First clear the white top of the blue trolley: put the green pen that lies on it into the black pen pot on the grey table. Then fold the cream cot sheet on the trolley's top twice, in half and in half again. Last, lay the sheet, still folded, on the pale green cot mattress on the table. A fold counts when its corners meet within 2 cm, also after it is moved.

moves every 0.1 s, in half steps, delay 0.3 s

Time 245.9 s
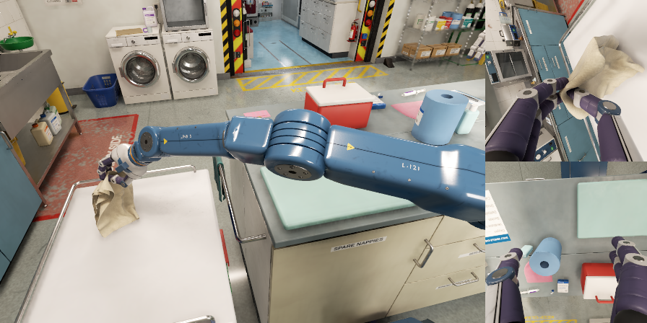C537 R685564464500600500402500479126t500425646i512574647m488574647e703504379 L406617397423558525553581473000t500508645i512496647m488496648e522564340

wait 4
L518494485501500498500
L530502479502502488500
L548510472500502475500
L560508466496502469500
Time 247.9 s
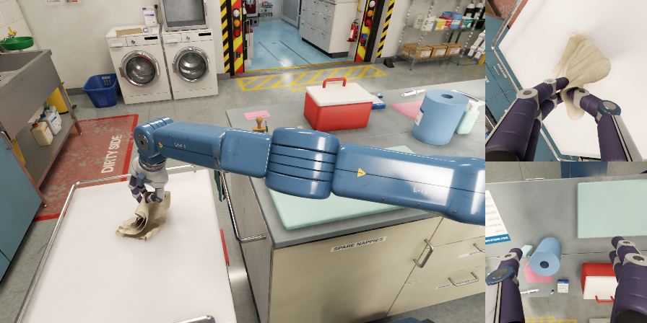C537 R685564464500600500402500479126t500425646i512574647m488574647e703504379 L431629386463591519584542466000t500508645i512496647m488496648e520562325

L514492484500500500500
hold
L505492487499500502500
L489494496500498506500
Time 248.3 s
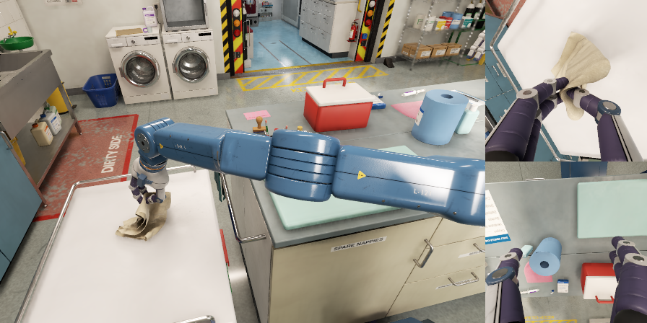C537 R685564464500600500402500479126t500425646i512574647m488574647e703504379 L431629386463591519584542466000t500508645i512496647m488496648e520562326

L479494506502498513500
L476494509504500520500
L475494506505500523500
L473494504509500524500
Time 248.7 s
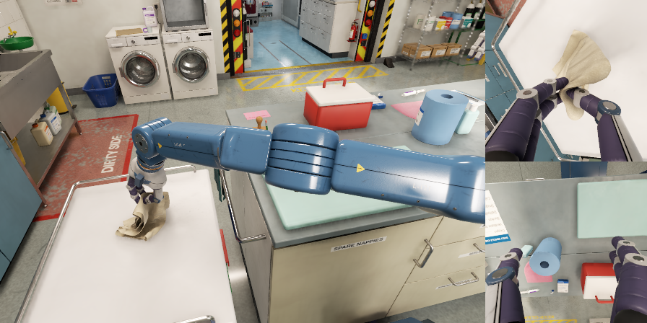C537 R685564464500600500402500479126t500425646i512574647m488574647e703504379 L429629386461590518584543466000t500508645i512496647m488496648e521561330

L473500504511500525500
L476506502511498525500
L480508504511500523500
L482508504511502523500
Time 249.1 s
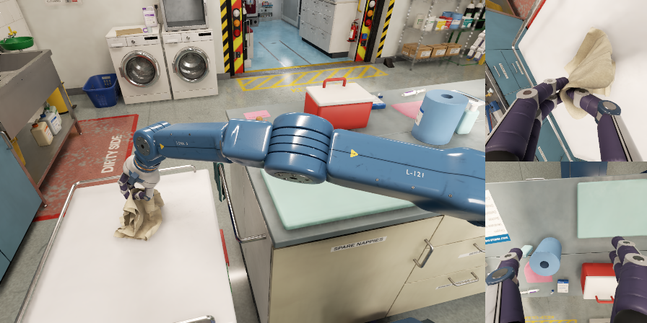C537 R685564464500600500402500479126t500425646i512574647m488574647e703504379 L420629391448583522576556467000t500508645i512496647m488496648e521563336

L490504499508500520500
hold
hold
L515490488501500503500
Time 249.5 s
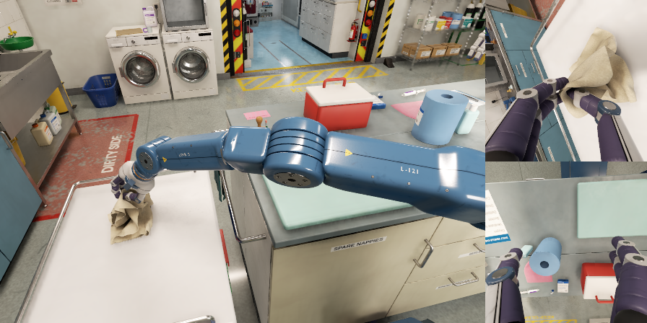C537 R685564464500600500402500479126t500425646i512574647m488574647e703504379 L412632394435571528565571472000t500508645i512496647m488496648e521567339

hold
hold
hold
hold
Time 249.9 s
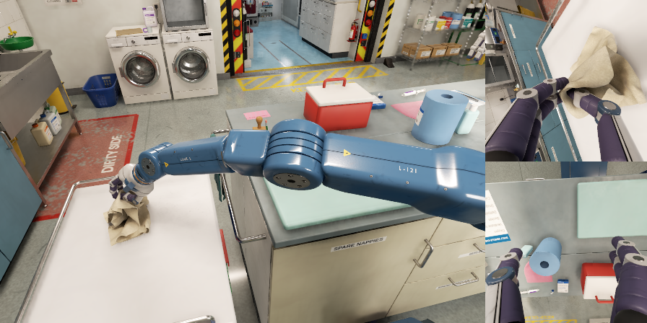C537 R685564464500600500402500479126t500425646i512574647m488574647e703504379 L411632394432567529562574473000t500508645i512496647m488496648e521568339

L523498495485506501500
L531506502472516503500
L538512507465524503500
L540516507468528502500
L540516507470532500500
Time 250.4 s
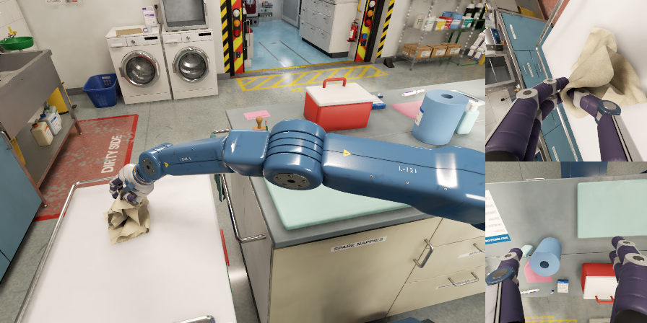C537 R685564464500600500402500479126t500425646i512574647m488574647e703504379 L411633395432568528561573470000t500508645i512496647m488496648e521568340

L538518507473534499500
L537518504475534500500
L537520504478532501500
L537520504485524501500
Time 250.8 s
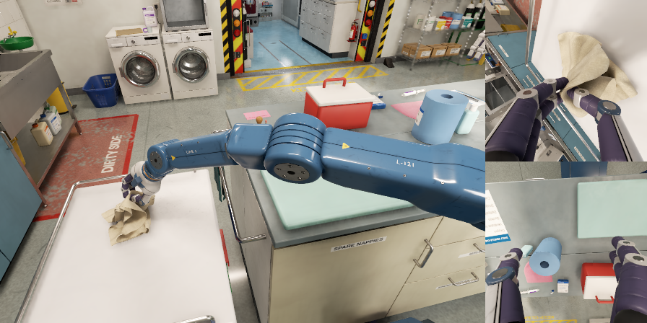C537 R685564464500600500402500479126t500425646i512574647m488574647e703504379 L416638399437574524551563441000t500508645i512496647m488496648e522568344

L537520504489514501500
L537518504493506502500
L533516503497502501500
L525508496
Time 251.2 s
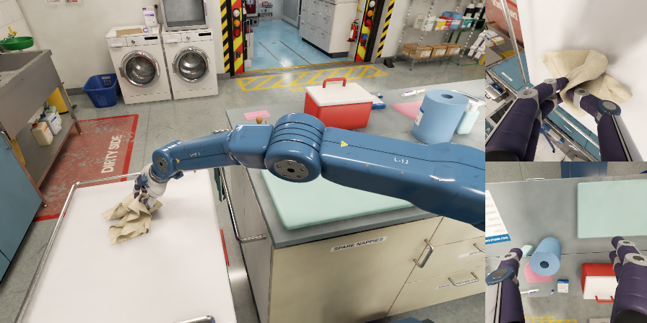C537 R685564464500600500402500479126t500425646i512574647m488574647e703504379 L422645403443578526534552421000t500508645i512496647m488496648e523569348

hold
hold
L513490487
L511486487
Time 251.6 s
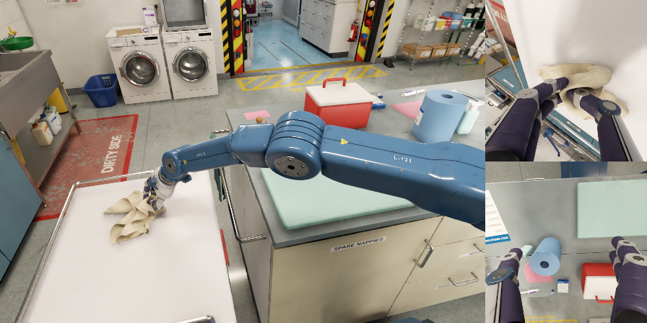C537 R685564464500600500402500479126t500425646i512574647m488574647e703504379 L425649406443578526532550420000t500508645i512496647m488496648e523569349

L506466481
L500442475
L495424471
L494416468
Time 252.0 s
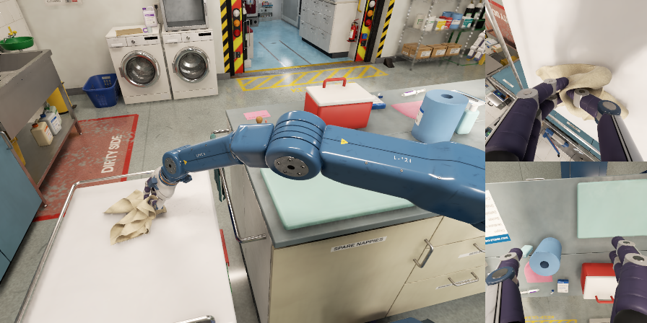C537 R685564464500600500402500479126t500425646i512574647m488574647e703504379 L425649406443578526532550420000t500508645i512496647m488496648e523569348

L494412466
L498414470498498499500
L503414472496498499500
L511414474494498500500
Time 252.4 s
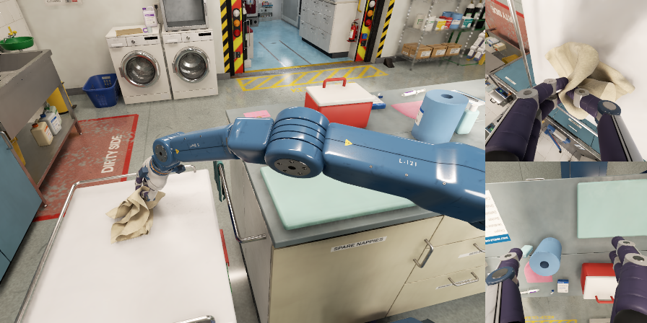C537 R685564464500600500402500479126t500425646i512574647m488574647e703504379 L422636403443578526532550420000t500508645i512496647m488496648e522564343

L520416473494498498500
L528416474496500494500
L543428474503508486500
L558446478510520476500
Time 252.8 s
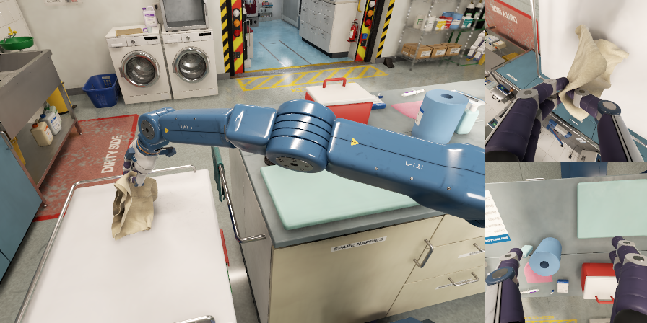C537 R685564464500600500402500479126t500425646i512574647m488574647e703504379 L420619399444579524533548419000t500508645i512496647m488496648e523559340

L573468478512528466500
L580488483508532465500
L580498489501530473500
L573500491493524483500
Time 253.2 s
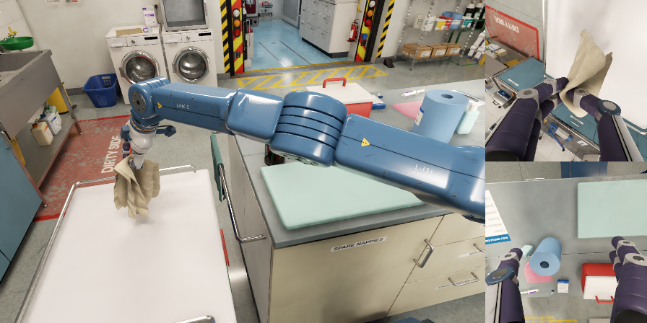C537 R685564464500600500402500479126t500425646i512574647m488574647e703504379 L428603397457585531531546417000t500508645i512496647m488496648e523553332

L551500488492512493500
hold
L516500484499500497500
L511500485
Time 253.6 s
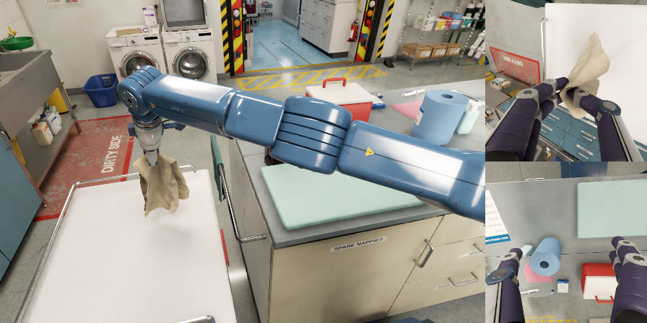C537 R685564464500600500402500479126t500425646i512574647m488574647e703504379 L441603397479591537522541411000t500508645i512496647m488496648e523552328

hold
hold
hold
hold
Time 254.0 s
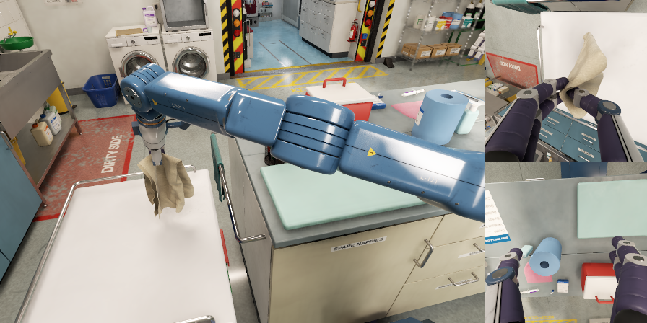C537 R685564464500600500402500479126t500425646i512574647m488574647e703504379 L442603397480591536522540411000t500508645i512496647m488496648e523552329

hold
L511498487
hold
L512498489
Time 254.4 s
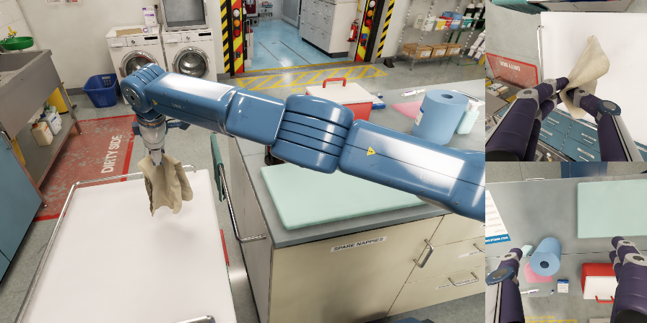C537 R685564464500600500402500479126t500425646i512574647m488574647e703504379 L442603397480591536522540411000t500508645i512496647m488496648e523552329

hold
hold
hold
L513498486
